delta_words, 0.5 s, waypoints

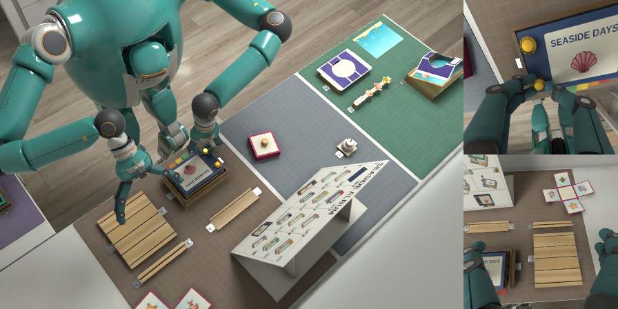R -145 1022 436, 39 77 -50, -77 -3 -64, 126, tips 0 -93 133, 12 92 135, -12 91 135. L -15 1138 663, 0 100 1, -91 0 -42, 11, tips 0 14 145, 12 -15 146, -12 -13 146. Base. Camera 2016, 5 87 50, 100 -6 0

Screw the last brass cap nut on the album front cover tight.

R right 1 tipaway 0t500499500i500500500m500500500 L away 2 cw 64 tipleft 1 close 11t500492497i500509497m500508497 B500500500
